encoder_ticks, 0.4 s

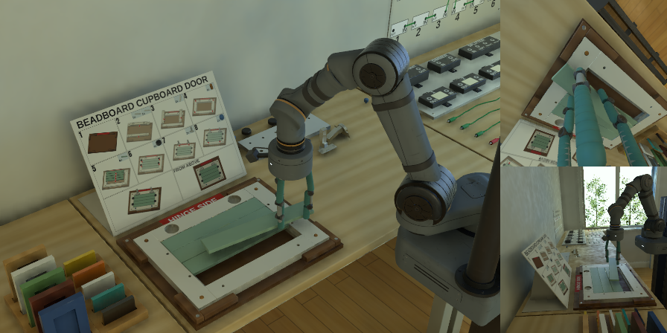R joints -72 49 19 118 -16 50 111, 398 262 861, 1 -3 -100, -99 17 -1, 65. Torso joints 665. Base. Camera -551 1122 1906, 64 -50 -58, -62 -79 0
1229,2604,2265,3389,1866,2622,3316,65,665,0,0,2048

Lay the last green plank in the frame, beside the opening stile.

1189,2557,2311,3377,1884,2584,3309,53,665,0,0,2048
